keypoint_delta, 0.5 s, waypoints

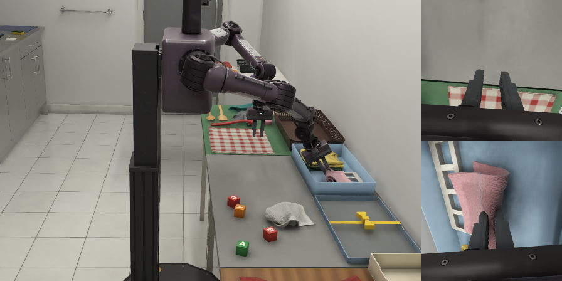R 516 841 1853, 54 84 4, -84 54 -5, 8. L 242 763 2044, 0 100 0, -100 0 -6, 22. Base. Camera 1705, 2 37 93, 100 -4 0

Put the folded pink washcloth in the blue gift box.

R491514499485512500491505500 L500500500 B500500500
